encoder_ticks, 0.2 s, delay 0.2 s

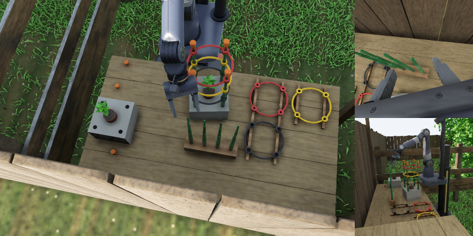R joints -9 12 100 18 33 152, 523 114 1054, 55 26 -80, 43 -91 0, 73. Torso joints 469. Base. Camera 898 245 2087, -31 -14 -94, -20 98 -8
1942,2182,3190,2249,2422,3781,73,469,0,0,2048

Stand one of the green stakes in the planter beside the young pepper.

1932,2251,3181,2276,2364,3750,46,469,0,0,2048
